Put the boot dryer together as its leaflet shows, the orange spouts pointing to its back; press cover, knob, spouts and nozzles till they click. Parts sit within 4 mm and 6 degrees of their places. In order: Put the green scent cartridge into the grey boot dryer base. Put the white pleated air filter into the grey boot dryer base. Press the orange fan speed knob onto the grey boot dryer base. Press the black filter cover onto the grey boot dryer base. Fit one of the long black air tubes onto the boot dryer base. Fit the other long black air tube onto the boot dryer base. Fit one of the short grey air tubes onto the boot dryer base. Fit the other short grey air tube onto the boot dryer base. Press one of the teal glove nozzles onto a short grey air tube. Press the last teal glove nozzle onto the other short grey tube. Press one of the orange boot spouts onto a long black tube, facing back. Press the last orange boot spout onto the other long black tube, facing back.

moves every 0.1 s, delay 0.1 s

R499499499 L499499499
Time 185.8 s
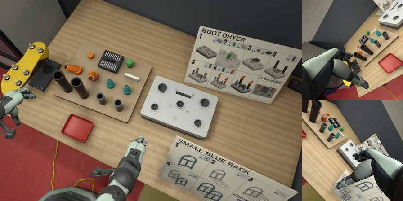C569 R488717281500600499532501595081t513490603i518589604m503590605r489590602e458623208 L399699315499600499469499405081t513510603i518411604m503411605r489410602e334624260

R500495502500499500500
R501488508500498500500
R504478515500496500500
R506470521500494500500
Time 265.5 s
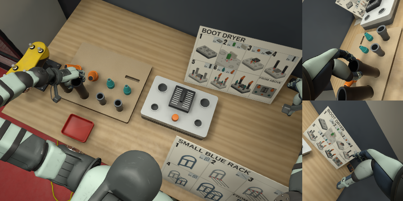C569 R614689321500600500524500597081t513490603i518589604m503590605r489590602e568627239 L426742357500600500425500434039t513483604i520433605m505431605r492466554e385647292

Lt504464485i498520495m499522493r500500498
Lt502471490i499516497m500519495r500500498
L500498499t501479494i499511499m500513497r500500498
L500491499t500485496i500507499m501509498r500500498
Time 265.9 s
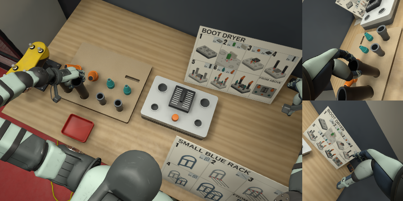C569 R614689321500600500524500597081t513490603i518589604m503590605r489590602e568627239 L426742357500600500425500434037t513482604i520433605m504432605r492466552e385647292

L499482498t500489498i499505500m500507499r500500498
L496475496501501499500t500491498i499504500m500506499r500500498e506487485
L491469494502502497500r500500498e504488478
L484463489505504493500t501488498m500507499r500499498
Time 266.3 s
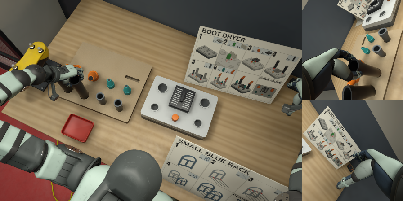C569 R614689321500600499524500597081t513490603i518589604m503590605r489590602e568627239 L425736357501600501425501434039t513483604i520433605m505431605r492466549e387644288

L480458484508507490500t501483496i499508499m500510498e486506454
L486458481510508488500t502477494i499511498m500513497e482515452
L498460481510509486500t502474492i499513498m500515496r499499499e482521459
L515463483509510486500i499512498e487520469
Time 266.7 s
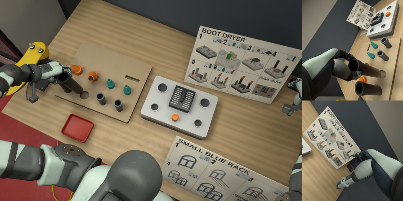C569 R614689321500600500524500597081t513490603i518589604m503590605r489590602e568627239 L419719352515598511421518442038t513483604i520434605m505432605r492465548e382645270

L528465485508510487500t502475493m500513497e487523478
L539470487506509489500t502476493i499510498e487524488
L545474489505508491500t502478494m500512497
L549479491504507492500t502479495i499508499
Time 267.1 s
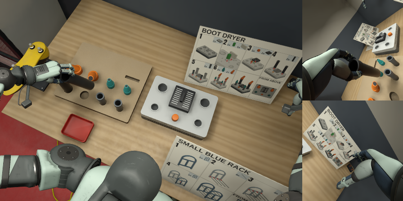C569 R614689321500600500524500597081t513490603i518589604m503590605r489590602e568627239 L430704346535592519419540457037t513483604i520434605m505432605r491464547e376655260

L551482492503506493500t501481495m500511497
L553486493502506494500m500510498
L551489495502505496500t501482496i499507499
L539492496502504497500
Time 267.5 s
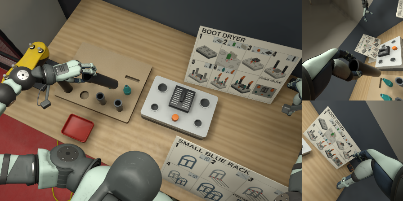C569 R614689321500600500524500597081t513490603i518589604m503590605r489590602e568627239 L452696343546587519420549466038t513483604i520434605m505432605r491464547e374658266

L526495497e501499519
L519496497500501499500t501481495i499508499e500502517
L518497497500502499500e494519523
L517497499500501498500e487548535
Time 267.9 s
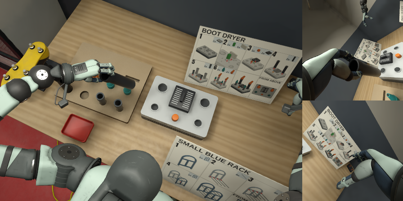C569 R614689321500600500524500597081t513490603i518589604m503590605r489590602e568627239 L465694342548586518420552470038t513483604i520434605m505432605r491464547e374659275

L522496499501501498500t502479494i499509499m500512497e492563551
L533496499501503499500e507559568
L542497498500503500500
L550497498500503500500e540534576
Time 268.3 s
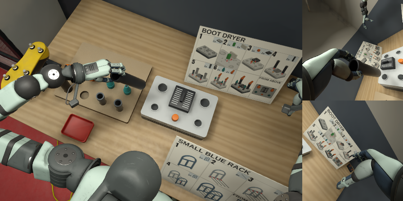C569 R613689321500600500524500597081t513490603i518589604m503590605r489590602e568627239 L476693342551584517420553473037t513483604i520434605m505432605r491464547e372681296

Re501500501 L554496497500503501500e550517570
Re501501501 L556498496500503502500e554500559
L556499497500503503500e554487546
L556501498500503503500e552481536
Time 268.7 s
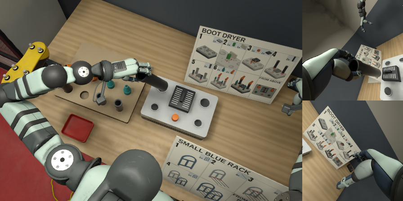C569 R614690321500600499524500597081t513490603i518589604m503590605r489590602e568627239 L498692341550585514418552476037t513483604i520433605m505432605r491464547e391689325

L555502499499503503500
L554504499499503504500
L555506500499503505500
L555508500499502506500
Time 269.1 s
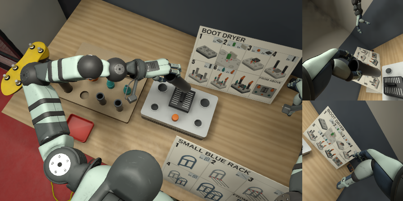C569 R614689321500600500524500597081t513490603i518589604m503590605r489590602e568627238 L521693341545588511414547480037t513483604i520433605m505432605r491464547e414682338

L555510500498502507500
L553513501498501509500e562493504
L551517502498501511500
L547523502497501513500
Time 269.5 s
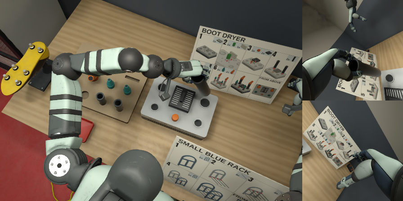C569 R614689321500600500524500597081t513490603i518589604m503590605r489590602e568626238 L545698341535593507409536481037t513483604i520433605m505432605r491464547e440677342

L542527503497501515500
L528531503497500517500t500480495
L514533502497500516500
L502529501497499512500
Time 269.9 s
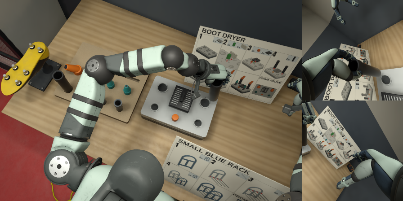C569 R614690321500600500524500597081t513490603i518589604m503590605r489590602e568626238 L562710343513599503403513481038t513483604i520433605m505432605r491464547e465673336

L495521501498499507500
L494511501
Lt502481495i499508499m500511497
L499500499
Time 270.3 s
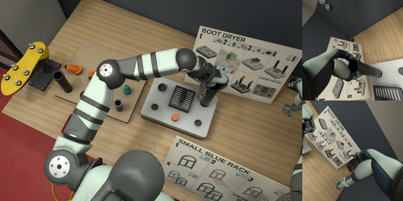C569 R614689321500600500524500597081t513490603i518589604m503590605r489590602e568626238 L562720343500600500402500480038t512483604i520434605m505432605r491464547e471673334

Lm500510498
Lm500511498
hold
hold
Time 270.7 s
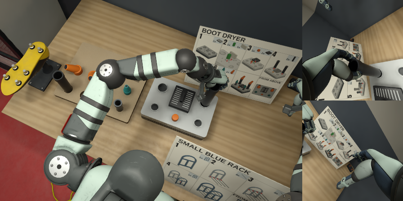C569 R614690321500600500524500597081t513490603i518589604m503590605r489590602e568626238 L562720343500600500402500480038t513483604i520434605m505432605r491464547e471674334

hold
L497499499e503503500
L496499500e501504501
hold
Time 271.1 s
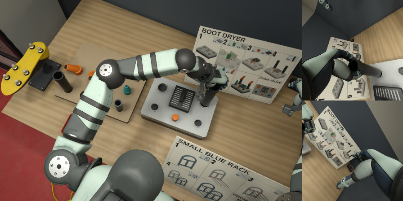C569 R614690321500600500524500597081t513490603i518589604m503590605r489590602e568626238 L562720343500600500402500480038t513483604i520434605m505432605r491464547e471674334

hold
hold
hold
L498501499
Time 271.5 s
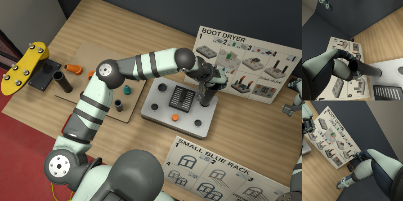C569 R614689321500600500524500597081t513490603i518589604m503590605r489590602e568626238 L561720343501600500402501480038t513483604i520434605m505432605r491464547e471675335

L499503499501500500500
L500504499
L500503499501500500500
L500503499501500500500
